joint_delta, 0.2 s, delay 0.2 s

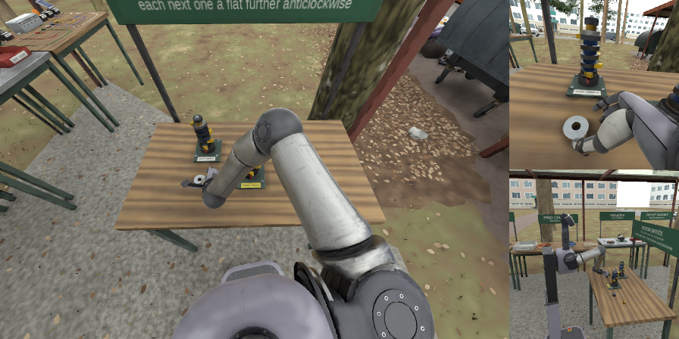R joints 107 -8 36 103 30 58 18, 502 122 37, 36 58 -73, 85 -53 0, 38, tips 13 5 104, 13 75 106, 5 37 62, -8 34 55. Torso joints 818. Base. Head -11 57. Camera 120 -14 628, 54 -10 -84, -19 -98 0

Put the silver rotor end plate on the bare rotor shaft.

R444465489413503481488493t500505500i500496500m500500500r500500499 B500500500 E500500
